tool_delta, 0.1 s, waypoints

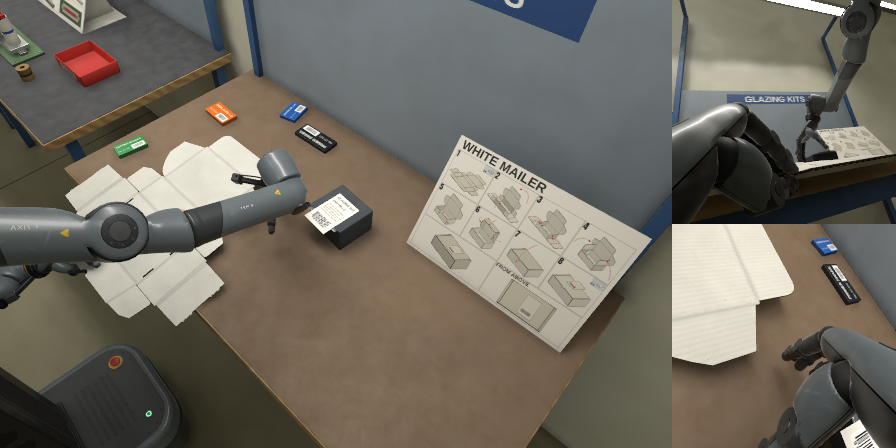R -150 884 743, -13 96 -23, 12 25 96, 96, tips 17 -13 122, 29 106 123, 6 107 125, -18 107 121. L -600 953 643, 94 34 -7, -34 87 -35, 0, tips 16 -36 122, 24 -49 123, 6 -57 124, -14 -62 120. Base. Camera 1811, 0 78 63, 100 0 0

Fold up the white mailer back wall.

R512520506t501500500i500500500m500500500r500500500 L499503501498498498499t508471486i499519489m500515492r500506498 B500500500
